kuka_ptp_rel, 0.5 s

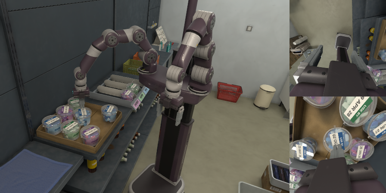R joints 29 34 50 62 0 34 -88, 443 -399 161, 0 0 -100, 85 -52 0, 3. L joints 2 22 -2 123 0 38 -2, 399 197 342, 0 0 -100, 0 -100 0, 94. Torso joints 970. Base. Camera 1147 575 905, -72 -50 -49, -61 79 9

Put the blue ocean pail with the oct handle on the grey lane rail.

R: PTP_REL {A1 8.27, A2 -19.93, A3 2.65, A4 15.44, A5 -0.08, A6 1.86, A7 -1.88}
R: GRIP(0.0)
L: PTP_REL {A1 -0.12, A2 0.02, A3 -0.02, A4 -0.05, A5 -0.04, A6 0.06, A7 0.15}
